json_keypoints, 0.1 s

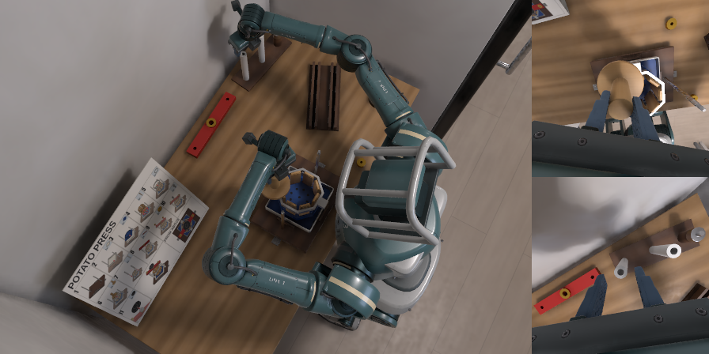R 661 -329 195, 25 -6 -97, -32 -95 -2, 42. L 351 20 260, 0 0 -100, -41 -91 0, 31. Base. Camera 97 436 1607, 19 -28 -94, -87 -50 -3
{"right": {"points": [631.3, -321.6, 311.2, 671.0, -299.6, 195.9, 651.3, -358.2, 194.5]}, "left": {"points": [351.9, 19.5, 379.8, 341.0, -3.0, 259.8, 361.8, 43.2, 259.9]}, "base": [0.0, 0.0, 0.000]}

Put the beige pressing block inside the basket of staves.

{"right": {"points": [631.0, -321.9, 311.2, 670.7, -299.8, 195.9, 651.0, -358.4, 194.5]}, "left": {"points": [312.4, -5.8, 397.8, 301.1, -24.8, 277.8, 322.7, 14.4, 277.9]}, "base": [-0.1, 0.0, 0.000]}
